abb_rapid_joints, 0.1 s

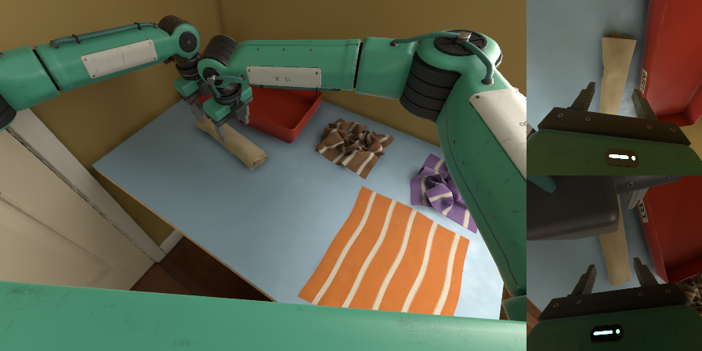R joints 92 0 -100 76 -96 79 -152, 621 120 95, 17 -1 -98, 74 -65 14, 69. L joints 87 37 -93 82 94 -77 -88, 687 194 92, 3 -17 -99, 74 -66 14, 70. Torso joints 549. Base. Head 4 54. Camera 129 7 570, 58 4 -81, 7 -100 0
T_ROB_R: MoveAbsJ [91.8,-0.1,-99.6,76.1,-96.2,79.1,-151.6], vmax, fine, tool0;
T_ROB_R: g_MoveTo 69.5;
T_ROB_L: MoveAbsJ [87.4,37.0,-93.0,82.1,93.9,-76.9,-87.6], vmax, fine, tool0;
T_ROB_L: g_MoveTo 69.8;
Set_torso [549.0];
Set_base [0.0,0.0,0.0];
Set_head [4.1,54.0];

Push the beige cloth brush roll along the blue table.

T_ROB_R: MoveAbsJ [90.5,-0.3,-99.6,74.1,-95.1,79.3,-153.1], vmax, fine, tool0;
T_ROB_R: g_MoveTo 78.5;
T_ROB_L: MoveAbsJ [87.3,35.2,-94.7,80.2,93.1,-77.5,-87.5], vmax, fine, tool0;
T_ROB_L: g_MoveTo 77.8;
Set_torso [553.6];
Set_base [0.2,0.1,0.0];
